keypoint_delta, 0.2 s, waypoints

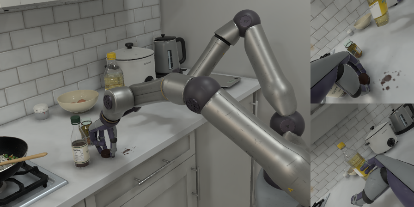R -101 471 1361, -95 25 -21, -22 -1 98, 80, tips 17 4 138, 27 99 138, 6 100 138, -16 102 133. L -207 579 1102, 1 100 1, 71 0 -70, 34, tips 16 -23 137, 24 -72 138, 6 -75 138, -11 -31 88. Camera 1505, -2 35 94, 100 7 0

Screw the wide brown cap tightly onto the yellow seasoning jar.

R478515486528505466494505465t500497500i500502500m500502500r500500500 L500503500488500512513500487t504464488i499517494m500516493r500502495
